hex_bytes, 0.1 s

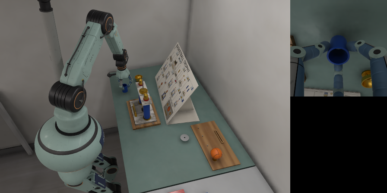R -186 956 1190, 0 100 0, 24 0 97, 35, tips 0 -26 146, 21 12 146, -23 12 146. Base. Camera 1010, -3 66 75, 100 4 0

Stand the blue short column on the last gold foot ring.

7D97DD7077FE8007F2DBB800800800800800800800800800800800800
